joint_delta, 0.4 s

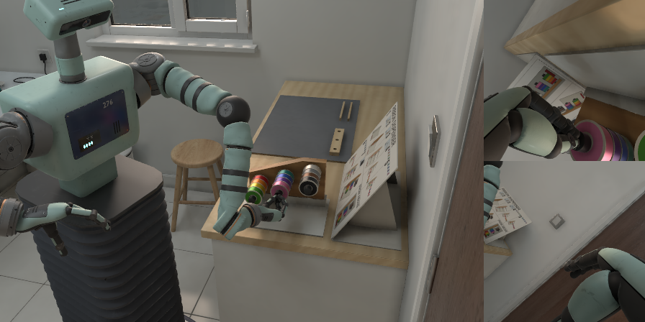R joints 9 138 -29 127 -112 -39 -122, 398 -306 339, 35 36 -86, 61 61 50, 81, tips 13 -10 103, 18 89 104, 3 90 105. L joints 88 18 -128 75 118 -140 104, 460 268 102, -32 94 6, -87 -32 37, 0, tips 11 -34 104, 18 -40 105, 4 -42 104. Torso joints 291. Base. Camera 1035 -659 875, -52 69 -51, 82 58 -5

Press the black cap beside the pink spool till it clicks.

R495497501496497498502500t500500500i500500500m500500500 L483479516460502482494500t502494498i499505498m500501500 B500500501
